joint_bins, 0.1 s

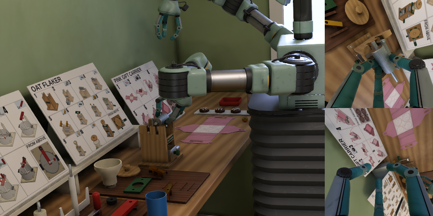R joints 128 36 -99 67 -123 130 48, 574 -300 421, 23 -3 -97, -42 90 -13, 42, tips 0 -29 147, 25 15 147, -25 15 147. L joints 94 26 -91 125 -156 107 57, 506 45 161, 56 -10 -82, 81 -12 57, 17, tips 0 35 147, 5 -5 147, -6 -5 146. Torso joints 377. Base. Camera 17 1798 670, 27 -93 -25, -96 -25 -9

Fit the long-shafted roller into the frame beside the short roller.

128 128 128 128 128 128 128 74 128 128 128 128 128 128 128 128 128 127 128 127 128 127 128 129 26 128 128 128 128 128 128 128 128 128 128 128 128 128
